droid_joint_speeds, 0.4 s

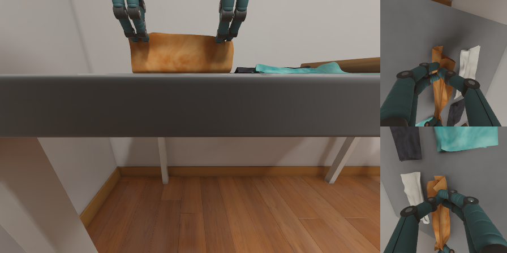R joints 146 63 -80 124 -92 89 92, 497 -72 75, 46 0 -89, -89 -2 -46, 0, tips 0 -9 143, 12 -3 143, -12 3 145. L joints 145 69 -80 124 -91 88 88, 509 108 82, 46 0 -89, 89 1 46, 0, tips 0 -2 142, 12 -15 145, -12 -13 145. Torso joints 241. Base. Head 0 23. Camera 176 0 1, 92 0 -39, 0 -100 0

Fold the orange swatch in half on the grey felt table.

[-0.01, -0.02, -0.09, 0.29, -0.19, -0.04, 0.32, 1.00, 0.000, 0.000, 0.000, 0.000, 0.000, 0.000, 0.000, 0.000, 0.000, -0.06, 0.02, -0.03, 0.31, -0.20, -0.02, 0.29, 1.00, 0.000, 0.000, 0.000, 0.000, 0.000, 0.000, 0.000, 0.000, 0.000, 0.004, 0.000, 0.000, 0.000, 0.00, 0.00]
